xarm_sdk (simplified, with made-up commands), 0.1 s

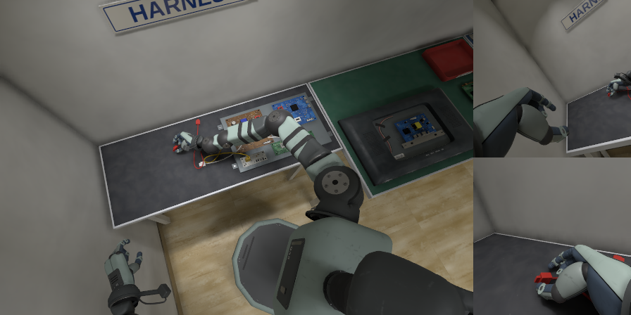R 654 -300 11, 57 52 -64, 64 -77 -5, 19, tips 12 17 104, 13 62 105, 5 36 62, -8 34 55. L 522 97 293, 20 -46 -86, -81 41 -41, 21, tips 13 -16 104, 13 -63 105, 5 -37 62, -8 -34 55. Base. Camera 270 -3 985, 11 -33 -94, -94 -35 1
right.set_servo_cartesian([654.4, -300.4, 11.2, -175.1, -50.4, 36.2])
right.set_gripper_position(200)
right.move_thumb(12.5, 17.4, 104.0)
right.move_index(12.8, 61.6, 105.5)
right.move_middle(5.4, 36.3, 62.4)
right.move_ring(-8.4, 33.6, 55.4)
left.set_servo_cartesian([522.0, 96.7, 293.4, -154.7, -17.0, -124.7])
left.set_gripper_position(223)
left.move_thumb(12.6, -16.2, 104.5)
left.move_index(12.7, -63.0, 105.3)
left.move_middle(5.2, -36.8, 62.5)
left.move_ring(-8.3, -33.7, 55.3)
base.move(0.0, 0.0, 0.0)

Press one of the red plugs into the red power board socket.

right.set_servo_cartesian([650.6, -303.0, 19.2, -175.1, -50.4, 36.2])
right.set_gripper_position(202)
right.move_thumb(12.6, 16.7, 104.6)
right.move_index(12.8, 61.4, 105.5)
right.move_middle(5.3, 36.3, 62.5)
right.move_ring(-8.4, 33.3, 55.7)
left.set_servo_cartesian([522.0, 96.6, 293.4, -154.7, -17.0, -124.7])
left.set_gripper_position(221)
left.move_thumb(12.8, -16.4, 104.5)
left.move_index(12.6, -63.1, 105.3)
left.move_middle(5.1, -37.0, 62.8)
left.move_ring(-8.2, -33.4, 55.9)
base.move(-0.1, 0.0, 0.0)
